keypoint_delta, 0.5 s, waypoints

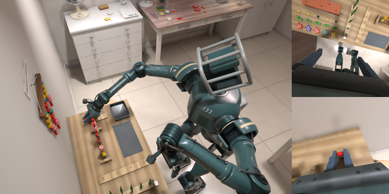R -394 1129 768, -65 70 -28, -39 1 92, 19. L 86 797 341, 0 100 0, -41 0 91, 110. Base. Camera 1165, 0 76 65, 100 0 0

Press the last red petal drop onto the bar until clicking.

R552431509494501517508500481 L501500500499500500499500500 B500500500
